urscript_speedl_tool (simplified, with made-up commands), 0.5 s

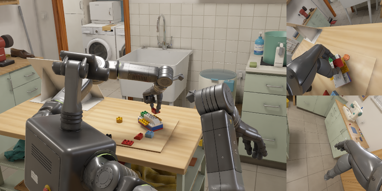R 235 455 688, 0 100 0, 87 0 49, 96, tips 15 -12 123, 21 106 124, 4 106 125, -13 107 122, -28 104 102. L 41 594 1343, -1 100 0, 53 1 -85, 15, tips 15 -25 124, 15 -66 125, 7 -45 62, -10 -43 56, -22 -42 51. Base. Camera 687, -1 36 93, 100 3 0

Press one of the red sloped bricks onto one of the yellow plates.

right: speedl(in_tool([0.001, -0.001, -0.001, 0.00, 0.00, 0.00]), a=5)
right: rq_move(0)
right: set_thumb([0.000, 0.000, 0.000])
right: set_index([0.000, 0.000, 0.000])
right: set_middle([0.000, 0.000, 0.000])
right: set_ring([0.000, 0.000, 0.000])
right: set_little([0.000, 0.000, 0.000])
left: speedl(in_tool([0.002, -0.001, 0.014, 0.00, 0.00, 0.00]), a=5)
left: rq_move(255)
left: set_thumb([0.000, 0.000, 0.000])
left: set_index([0.000, 0.000, 0.000])
left: set_middle([0.000, 0.000, 0.000])
left: set_ring([0.000, 0.000, 0.000])
left: set_little([0.000, 0.000, 0.000])
set_base([0.000, 0.000, 0.000])
